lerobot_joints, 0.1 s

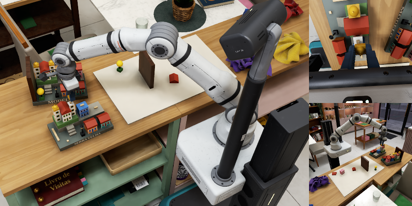R joints -50 45 72 -1 63 -40, 486 497 176, 0 -1 -100, 100 -1 0, 21. Torso joints 530. Base. Camera -591 812 1437, 54 -36 -76, -50 -86 5
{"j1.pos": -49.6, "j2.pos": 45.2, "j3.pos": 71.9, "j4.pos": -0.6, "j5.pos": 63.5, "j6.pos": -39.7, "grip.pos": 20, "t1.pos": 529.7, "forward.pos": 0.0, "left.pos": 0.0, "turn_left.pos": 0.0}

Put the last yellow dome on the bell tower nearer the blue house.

{"j1.pos": -50.1, "j2.pos": 45.9, "j3.pos": 72.1, "j4.pos": -0.2, "j5.pos": 62.4, "j6.pos": -39.8, "grip.pos": 0, "t1.pos": 529.7, "forward.pos": 0.0, "left.pos": 0.0, "turn_left.pos": 0.0}
